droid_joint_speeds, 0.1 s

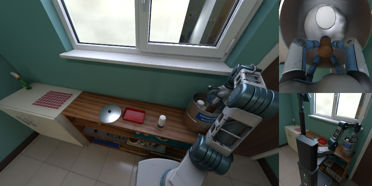R joints 44 -13 17 85 0 78 21, 522 -319 258, 0 0 -100, 62 -79 0, 56, tips 0 -37 157, 37 0 157, 0 37 157, -37 0 157. Torso joints 589. Base. Camera 23 172 768, 73 8 -67, 11 -99 0

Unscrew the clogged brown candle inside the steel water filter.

[0.00, 0.00, 0.00, 0.00, 0.00, 0.00, 0.00, 0.64, 0.000, 0.000, 0.000, 0.000, 0.000, 0.000, 0.000, 0.000, 0.000, 0.000, 0.000, 0.000, 0.000, 0.000, 0.000, 0.00]
